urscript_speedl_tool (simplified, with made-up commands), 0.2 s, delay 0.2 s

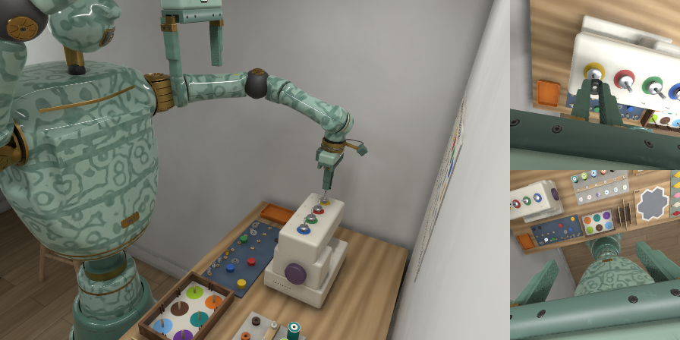R -100 135 668, 5 100 -3, -50 0 -87, 110. L 251 547 963, 0 100 -1, -48 -1 -87, 13. Base. Camera 847, 2 46 89, 100 -4 0

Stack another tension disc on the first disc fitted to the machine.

right: speedl(in_tool([0.000, 0.000, 0.000, 0.00, 0.00, 0.00]), a=5)
right: rq_move(0)
left: speedl(in_tool([-0.001, 0.002, 0.002, 0.00, 0.00, 0.00]), a=5)
left: rq_move(232)
set_base([0.000, 0.000, 0.00])
